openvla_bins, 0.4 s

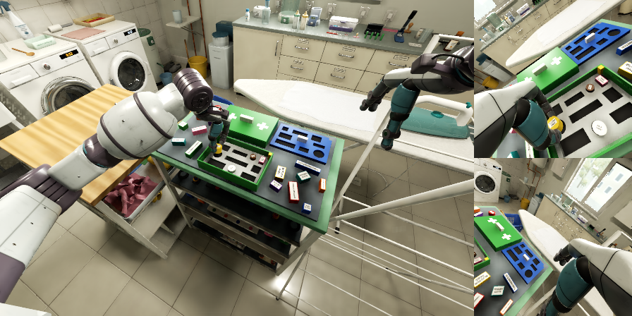R 348 -89 464, 0 64 77, 14 -76 64, 119, tips 21 -14 152, 30 130 154, 6 130 155. L -72 -48 699, -13 80 59, -43 49 -76, 14, tips 21 -34 153, 23 -83 154, 9 -55 79. Camera 574, 0 -64 -77

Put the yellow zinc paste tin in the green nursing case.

128 128 128 128 128 128 255 128 128 128 128 128 128 128 128 128 128 135 136 128 128 128 0 128 131 129 128 125 129 128 127 127
